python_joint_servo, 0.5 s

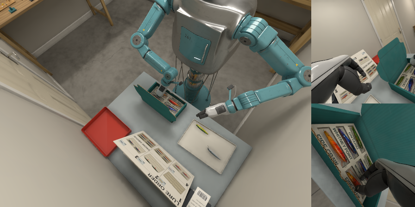R joints 66 11 -102 95 36 -93 80, 385 -49 35, -21 -36 -91, 97 7 -25, 9, tips 15 31 125, 15 65 126, 6 44 66. L joints -14 67 11 127 77 -36 8, 419 281 243, 23 -41 -88, -87 31 -37, 12, tips 16 -27 124, 16 -66 125, 6 -43 74. Torso joints 406. Base. Camera 719 345 1005, -23 -34 -91, -67 73 -11
right.servo_j([1.144, 0.187, -1.775, 1.659, 0.634, -1.618, 1.396])
right.gripper.move(0.009)
right.move_thumb(0.015, 0.031, 0.125)
right.move_index(0.015, 0.065, 0.126)
right.move_middle(0.006, 0.044, 0.066)
left.servo_j([-0.243, 1.164, 0.191, 2.212, 1.341, -0.632, 0.147])
left.gripper.move(0.012)
left.move_thumb(0.016, -0.027, 0.124)
left.move_index(0.016, -0.066, 0.125)
left.move_middle(0.006, -0.043, 0.074)
torso.move(0.406)
base.move(0.000, 0.000, 0.000)

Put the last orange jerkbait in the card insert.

right.servo_j([1.162, 0.196, -1.756, 1.694, 0.652, -1.649, 1.394])
right.gripper.move(0.010)
right.move_thumb(0.015, 0.030, 0.125)
right.move_index(0.015, 0.064, 0.126)
right.move_middle(0.006, 0.044, 0.068)
left.gripper.move(0.015)
left.move_thumb(0.015, -0.026, 0.124)
left.move_index(0.015, -0.067, 0.125)
left.move_middle(0.006, -0.043, 0.075)
